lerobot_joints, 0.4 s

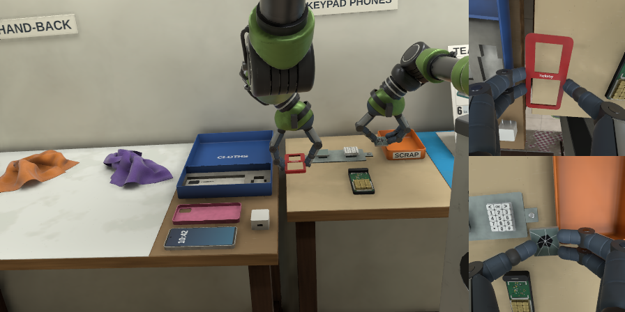R joints 18 3 81 42 -69 87, 538 -296 53, 20 -7 -98, -49 -87 -4, 23, tips 0 -20 130, 12 20 131, -12 20 131. L joints -21 25 54 40 -87 77, 535 -34 66, 0 0 -100, -50 -87 0, 43, tips 0 28 145, 12 -32 147, -12 -32 146. Torso joints 750. Base. Camera -411 524 573, 84 -35 -40, -42 -90 -9
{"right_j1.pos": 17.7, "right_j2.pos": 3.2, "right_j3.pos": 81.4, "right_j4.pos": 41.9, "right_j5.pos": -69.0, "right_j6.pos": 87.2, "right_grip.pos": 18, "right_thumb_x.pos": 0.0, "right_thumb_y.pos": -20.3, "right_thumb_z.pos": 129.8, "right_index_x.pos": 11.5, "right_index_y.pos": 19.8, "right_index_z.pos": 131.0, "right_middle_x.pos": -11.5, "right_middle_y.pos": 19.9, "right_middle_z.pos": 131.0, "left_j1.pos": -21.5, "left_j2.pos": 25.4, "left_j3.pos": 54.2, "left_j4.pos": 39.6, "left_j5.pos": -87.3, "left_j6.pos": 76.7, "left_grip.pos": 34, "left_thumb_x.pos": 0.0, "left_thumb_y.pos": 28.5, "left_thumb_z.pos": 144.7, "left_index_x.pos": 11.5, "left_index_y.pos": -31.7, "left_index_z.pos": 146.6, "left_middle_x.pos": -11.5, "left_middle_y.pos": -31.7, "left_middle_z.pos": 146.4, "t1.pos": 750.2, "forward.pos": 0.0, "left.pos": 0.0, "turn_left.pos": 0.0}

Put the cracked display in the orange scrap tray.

{"right_j1.pos": 25.8, "right_j2.pos": 11.1, "right_j3.pos": 69.8, "right_j4.pos": 45.6, "right_j5.pos": -65.2, "right_j6.pos": 71.1, "right_grip.pos": 6, "right_thumb_x.pos": 0.0, "right_thumb_y.pos": -15.3, "right_thumb_z.pos": 127.4, "right_index_x.pos": 11.5, "right_index_y.pos": 15.8, "right_index_z.pos": 129.2, "right_middle_x.pos": -11.5, "right_middle_y.pos": 15.8, "right_middle_z.pos": 129.2, "left_j1.pos": -21.5, "left_j2.pos": 25.3, "left_j3.pos": 54.3, "left_j4.pos": 39.6, "left_j5.pos": -87.4, "left_j6.pos": 76.8, "left_grip.pos": 23, "left_thumb_x.pos": 0.0, "left_thumb_y.pos": -5.6, "left_thumb_z.pos": 129.7, "left_index_x.pos": 11.5, "left_index_y.pos": 1.2, "left_index_z.pos": 134.7, "left_middle_x.pos": -11.5, "left_middle_y.pos": 0.1, "left_middle_z.pos": 135.5, "t1.pos": 750.2, "forward.pos": 0.0, "left.pos": 0.0, "turn_left.pos": 0.0}
